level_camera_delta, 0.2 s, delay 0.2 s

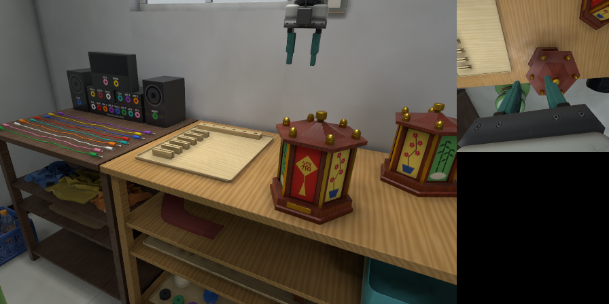R 185 59 751, 0 100 0, 93 0 -36, 47. Base. Camera 415, 1 39 92, 100 -3 0

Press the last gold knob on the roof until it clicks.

R500501500500500500546 B500500500
